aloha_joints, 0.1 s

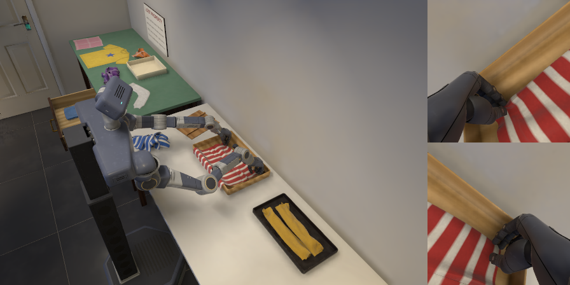R joints 8 61 -53 33 30 -49 25, 728 -138 832, -1 0 -100, 100 0 -1, 15, tips 15 33 125, 21 63 127, 4 61 126, -13 62 122, -29 65 111. L joints 14 62 -65 37 39 -47 26, 719 162 823, -1 0 -100, -100 0 1, 0, tips 15 -40 125, 21 -53 126, 4 -52 126, -12 -47 122, -28 -49 109. Torso joints 595. Base. Camera -112 -1096 2159, 38 65 -66, 86 -51 0
[0.252, 1.080, -1.138, 0.653, 0.672, -0.824, 0.461, 0.00, 0.015, -0.040, 0.125, 0.021, -0.053, 0.126, 0.004, -0.052, 0.126, -0.012, -0.047, 0.122, -0.028, -0.049, 0.109, 0.136, 1.068, -0.919, 0.581, 0.524, -0.858, 0.429, 0.15, 0.015, 0.033, 0.125, 0.021, 0.063, 0.127, 0.004, 0.061, 0.126, -0.013, 0.062, 0.122, -0.029, 0.065, 0.111, 0.595, 0.000, 0.000, 0.000]

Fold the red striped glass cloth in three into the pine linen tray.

[0.250, 1.078, -1.139, 0.647, 0.672, -0.821, 0.460, 0.00, 0.016, -0.054, 0.121, 0.020, -0.044, 0.123, 0.004, -0.047, 0.124, -0.012, -0.048, 0.122, -0.027, -0.049, 0.109, 0.143, 1.061, -0.921, 0.602, 0.517, -0.868, 0.437, 0.30, 0.015, 0.025, 0.124, 0.021, 0.069, 0.126, 0.004, 0.069, 0.125, -0.013, 0.069, 0.122, -0.028, 0.070, 0.110, 0.595, 0.000, 0.000, 0.000]
